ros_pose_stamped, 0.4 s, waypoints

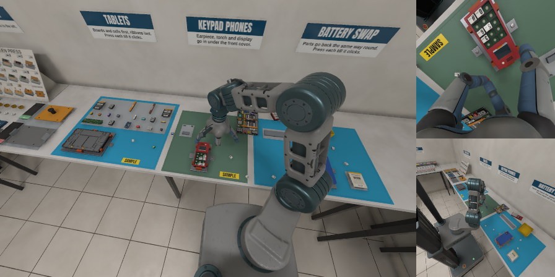R 454 174 76, 0 0 -100, 99 13 0, 0, tips 0 -7 157, 98 0 156, 0 7 157, -98 0 156. Base. Camera 13 171 694, 59 6 -81, 11 -99 0
pose: {position: {x: 0.4540, y: 0.1743, z: 0.0759}, orientation: {x: -0.661, y: -0.750, z: -0.001, w: 0.001}}
gripper: {position: 0.0000}
thumb: {thumb_x: 0.0000, thumb_y: -0.0073, thumb_z: 0.1569}
index: {index_x: 0.0980, index_y: 0.0000, index_z: 0.1559}
middle: {middle_x: 0.0000, middle_y: 0.0074, middle_z: 0.1573}
ring: {ring_x: -0.0979, ring_y: 0.0000, ring_z: 0.1560}
base: {forward: 0.0000, left: 0.0000, turn_left: 0.000}

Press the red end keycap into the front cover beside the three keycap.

pose: {position: {x: 0.4344, y: 0.1921, z: 0.0765}, orientation: {x: -0.471, y: -0.882, z: -0.001, w: 0.001}}
gripper: {position: 0.0001}
thumb: {thumb_x: 0.0000, thumb_y: 0.0113, thumb_z: 0.1448}
index: {index_x: 0.0977, index_y: 0.0000, index_z: 0.1561}
middle: {middle_x: 0.0000, middle_y: -0.0216, middle_z: 0.1369}
ring: {ring_x: -0.0977, ring_y: 0.0000, ring_z: 0.1561}
